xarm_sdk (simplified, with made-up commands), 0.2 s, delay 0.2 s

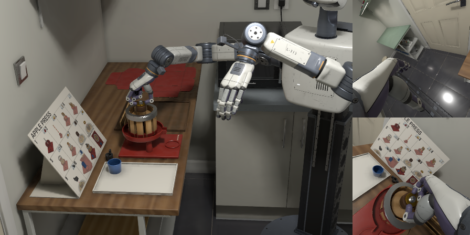R 421 -613 203, 4 4 -100, 71 -71 0, 18, tips 17 24 107, 17 69 108, 6 44 65, -10 42 57, -22 42 52. L 620 -71 417, 0 0 -100, -100 0 0, 96, tips 15 12 123, 21 -106 124, 4 -106 125, -13 -107 122, -28 -104 102. Base. Camera 1753 583 1059, -71 -54 -46, -59 81 -4
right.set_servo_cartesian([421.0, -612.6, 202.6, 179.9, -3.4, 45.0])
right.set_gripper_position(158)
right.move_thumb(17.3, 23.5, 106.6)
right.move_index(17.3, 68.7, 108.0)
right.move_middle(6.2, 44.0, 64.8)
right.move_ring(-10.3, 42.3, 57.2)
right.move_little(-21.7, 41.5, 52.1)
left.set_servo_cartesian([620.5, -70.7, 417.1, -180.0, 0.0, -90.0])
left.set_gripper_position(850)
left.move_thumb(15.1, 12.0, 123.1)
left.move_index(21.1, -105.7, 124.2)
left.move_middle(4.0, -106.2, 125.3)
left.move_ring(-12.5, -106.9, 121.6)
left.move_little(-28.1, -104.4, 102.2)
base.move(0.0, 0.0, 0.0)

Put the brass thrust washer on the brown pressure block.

right.set_servo_cartesian([421.3, -613.0, 201.3, 179.9, -3.4, 44.9])
right.set_gripper_position(135)
right.move_thumb(17.3, 24.5, 106.5)
right.move_index(17.3, 67.8, 108.1)
right.move_middle(6.1, 44.0, 65.1)
right.move_ring(-10.4, 42.5, 56.9)
right.move_little(-21.1, 40.7, 52.9)
left.set_servo_cartesian([621.0, -71.2, 416.8, -180.0, 0.0, -90.0])
base.move(0.1, 0.1, 0.0)
